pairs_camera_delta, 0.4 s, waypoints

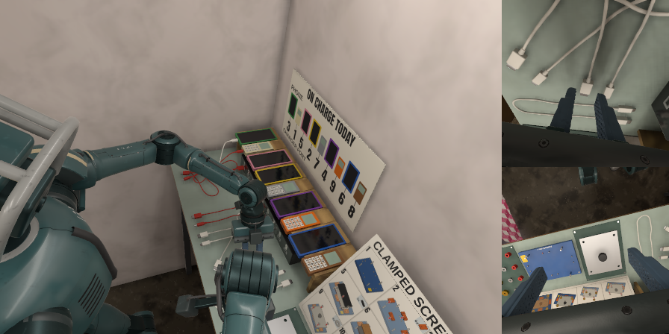R -19 294 567, -9 74 67, -33 -66 68, 110. L 4 262 947, -1 92 39, 97 -8 21, 27. Base. Camera 866, 9 -74 -67

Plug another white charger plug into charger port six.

R: position x=+0 y=+0 z=+0 | L: position x=-2 y=+19 z=+16 rotation rx=+0.1 ry=-0.4 rz=-0.3 | base forward=+0 left=+0 turn_left=+0.0
